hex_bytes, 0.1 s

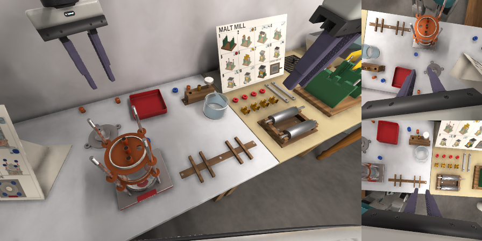R 255 203 276, -5 99 13, 94 0 33, 24. L -216 252 346, 10 99 -12, -75 0 -66, 40. Base. Head -4 51. Camera 522, 0 78 63, 100 0 0

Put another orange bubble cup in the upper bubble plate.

800800800800800800CF07727BD864856836619AFB800800800800800
